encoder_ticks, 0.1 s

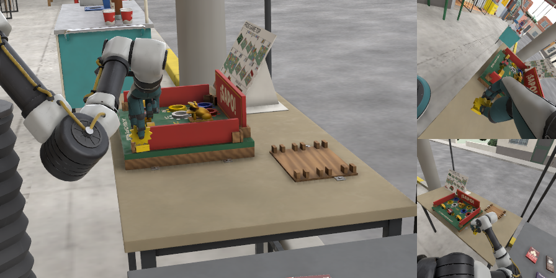R joints 0 42 128 62 -82 -22, 386 -260 159, 0 -1 -100, 63 78 0, 5, tips 15 38 124, 23 57 126, 7 57 125, -10 42 56, -22 41 51. Torso joints 424. Base. Camera -688 -1201 600, 78 54 -31, 56 -83 -4
2045,2528,3501,2757,1111,1802,5,15,38,124,23,57,126,7,57,125,-10,42,56,-22,41,51,424,0,0,2048

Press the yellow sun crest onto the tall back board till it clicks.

2068,2581,3529,2805,1110,1853,0,17,57,116,21,47,122,6,48,120,-10,42,56,-21,41,52,424,0,0,2048
